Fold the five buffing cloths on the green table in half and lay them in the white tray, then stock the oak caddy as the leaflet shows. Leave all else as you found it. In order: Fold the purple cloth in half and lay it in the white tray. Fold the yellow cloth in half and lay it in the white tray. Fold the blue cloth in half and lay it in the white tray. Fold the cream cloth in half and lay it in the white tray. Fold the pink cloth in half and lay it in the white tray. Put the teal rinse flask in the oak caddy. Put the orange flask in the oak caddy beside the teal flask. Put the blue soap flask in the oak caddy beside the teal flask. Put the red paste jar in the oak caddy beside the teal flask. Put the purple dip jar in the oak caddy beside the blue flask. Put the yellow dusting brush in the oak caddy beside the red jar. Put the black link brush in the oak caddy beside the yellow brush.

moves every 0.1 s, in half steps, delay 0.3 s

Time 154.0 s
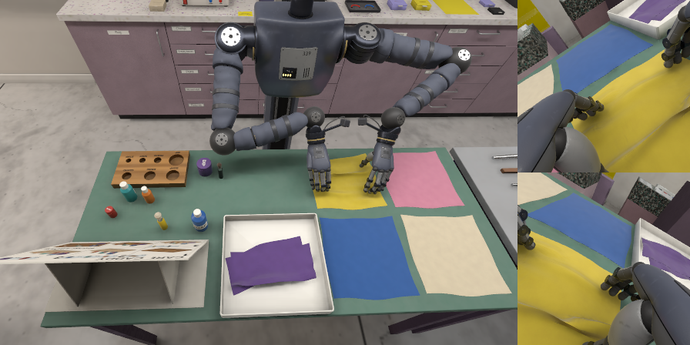C553 R569699392519598489501489401075t515502625i521592626m504592626r487593622l472593608e480671410 L607699396481598494507507599096t515512623i521396625m503394625r487393622l472396602e679629470

R498500498502500498500t500494499i500507499m500507500r500507500l500506497 L501500506500498500500
R500500498 L501500504
R500500498t500497499i500503499m500504500r500504500 L501500504
Ri500502499e499492494 L503500505
L503500505
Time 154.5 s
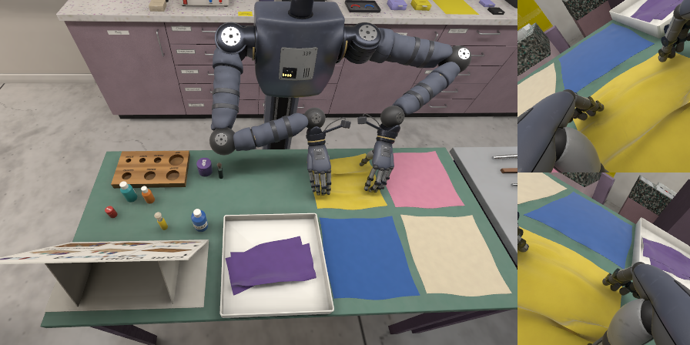C553 R569699391519598491501490400096t515491624i521602625m504602626r487603622l473601604e480671410 L608699397481598493505508600096t515512623i521396625m503394625r487393622l472396602e680629472

R500502500 L501500504
R500504502502500500500 L499502504
R500504502 L499504504
R500506502 L499504504
R500508502 L500506502
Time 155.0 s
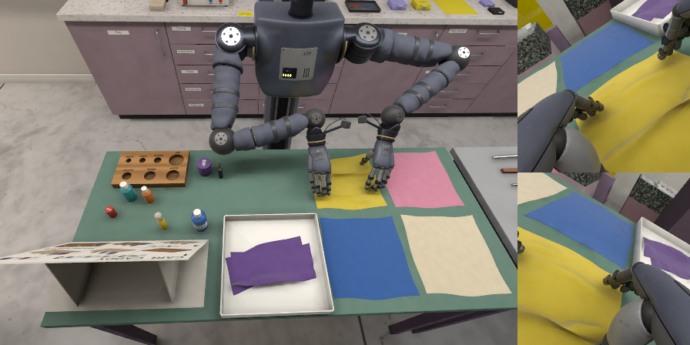C553 R569699391520598491501491400096t515488623i521602625m504606626r487607622l472604603e480670409 L608699398481598493505508600096t515512623i521396625m503394625r487393622l472396602e680629473

R499508504 L500508502
R499506504 L497506503
R500504502
L500502500
hold
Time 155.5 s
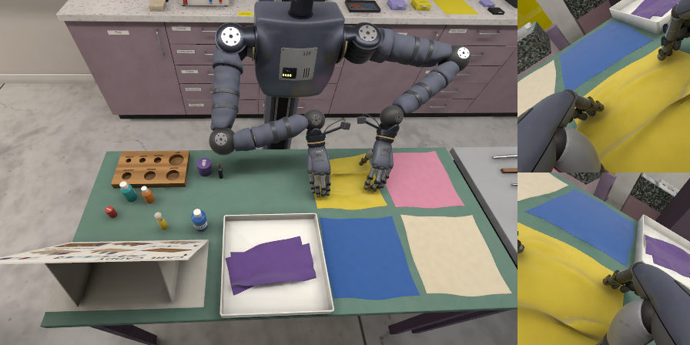C553 R569701392519598492501491400096t515488623i521602626m504606626r487607622l472604603e480670410 L608701399481598493505508600096t515512623i521396625m503394625r487393622l472396602e680629473

Rt501499500 L500502500
hold
R500502502 Lt501501500
R499502504 L500502502
R500502508t500498499 L501502504t501501499
R499502512 L501502506
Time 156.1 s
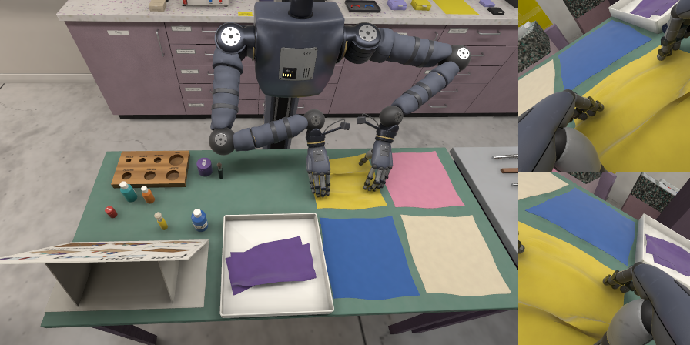C553 R569701392520598492501492400096t515489623i521602626m504606626r487607622l472604603e480671410 L608701399481598494505507600096t515512623i521396625m503394625r487393622l472396602e680629473

R501502515t500497499 L501502506
R501502515 L500502508t501501499
R500502516t499497499 L500502508t501500500
R500502516 L500502508t501500500
R500502516 L500502508t501499501
